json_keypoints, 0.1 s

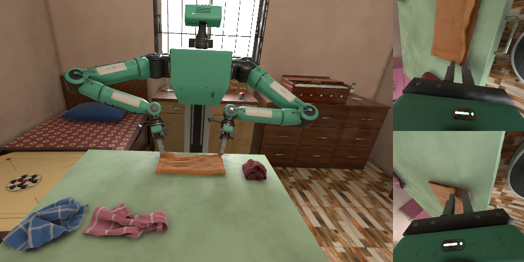R 415 -173 812, 51 25 -82, -85 0 -53, 18. L 400 112 817, 60 -22 -77, -79 0 -62, 18. Base. Camera 1306 -35 1320, -92 2 -40, 0 100 4
{"right": {"points": [352.8, -203.0, 910.8, 430.8, -173.1, 822.5, 398.3, -173.1, 802.1]}, "left": {"points": [328.1, 138.3, 909.3, 385.5, 112.2, 805.6, 415.2, 112.2, 828.8]}, "base": [0.0, 0.0, 0.000]}

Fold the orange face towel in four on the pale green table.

{"right": {"points": [344.4, -215.3, 922.0, 422.4, -185.3, 833.8, 390.0, -185.3, 813.5]}, "left": {"points": [320.6, 144.0, 917.7, 378.2, 118.0, 814.0, 407.8, 118.0, 837.3]}, "base": [0.0, -0.1, 0.000]}
